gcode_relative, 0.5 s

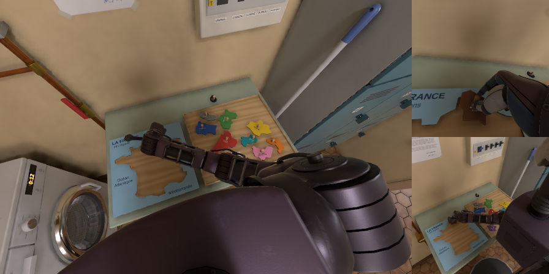R 492 95 941, 24 37 -90, 85 -53 1, 1, tips 13 30 105, 13 50 105, 5 38 53, -9 36 47, -18 35 43. Camera 110 -22 1546, 43 -15 -89, -34 -94 0

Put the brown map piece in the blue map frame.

G91 G1 X-1.8 Y4.8 Z-15.3 A0.0 B0.0 C0.0 S0.6
